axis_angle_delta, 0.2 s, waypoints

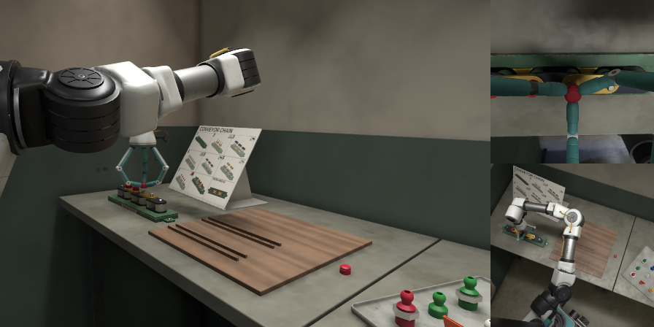R 539 -339 54, -2 0 -100, -99 16 2, 15, tips 0 -13 166, 13 7 167, -12 8 166. Base. Camera -530 -242 285, 92 -37 -13, -37 -93 2

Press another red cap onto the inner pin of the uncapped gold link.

position: 0.0 0.0 -0.8; rotation: -0.43 0.90 0.01 0.8; gripper: 0.1; thumb: 0.0 0.4 -0.2; index: -0.7 -0.4 -0.4; middle: 0.7 -0.3 -0.4
base: 0.0 0.0 0.0
